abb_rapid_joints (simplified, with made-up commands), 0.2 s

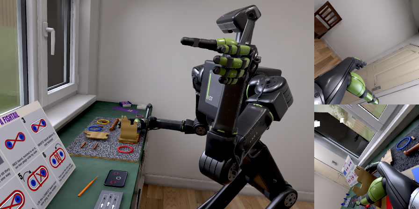R joints -19 12 37 95 116 -65 -1, 364 -332 93, 39 92 9, 92 -39 -2, 86, tips 15 -3 125, 23 97 126, 6 97 126, -10 43 56, -22 42 51. L joints 50 16 13 136 -20 -99 96, 455 421 518, 100 6 6, 5 -99 13, 96, tips 15 12 123, 21 -106 124, 4 -106 125, -13 -107 122, -28 -104 102. Torso joints 376. Base. Camera 690 810 515, -37 -90 -24, -93 35 10
T_ROB_R: MoveAbsJ [-18.6,11.7,37.3,95.4,115.6,-65.0,-1.0], v10, fine, tool0;
T_ROB_R: g_MoveTo 85.6;
T_ROB_R: Set_thumb [14.9,-3.5,124.7];
T_ROB_R: Set_index [23.4,97.2,125.5];
T_ROB_R: Set_middle [5.9,97.1,125.6];
T_ROB_R: Set_ring [-9.9,43.1,56.1];
T_ROB_R: Set_little [-22.0,41.6,50.8];
T_ROB_L: MoveAbsJ [49.6,16.3,13.0,136.0,-19.7,-98.6,95.9], v10, fine, tool0;
T_ROB_L: g_MoveTo 96.0;
T_ROB_L: Set_thumb [15.0,12.0,123.1];
T_ROB_L: Set_index [21.1,-105.6,124.2];
T_ROB_L: Set_middle [4.0,-106.2,125.3];
T_ROB_L: Set_ring [-12.6,-106.9,121.5];
T_ROB_L: Set_little [-28.2,-104.4,102.2];
Set_torso [375.7];
Set_base [0.0,0.0,0.0];

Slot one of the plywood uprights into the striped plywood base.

T_ROB_R: g_MoveTo 95.4;
T_ROB_R: Set_thumb [15.0,-8.9,124.2];
T_ROB_R: Set_index [23.2,102.7,125.4];
T_ROB_R: Set_middle [5.9,103.0,125.5];
T_ROB_R: Set_ring [-9.9,42.5,60.3];
T_ROB_R: Set_little [-21.0,39.0,54.9];
Set_base [-0.1,-0.2,0.0];
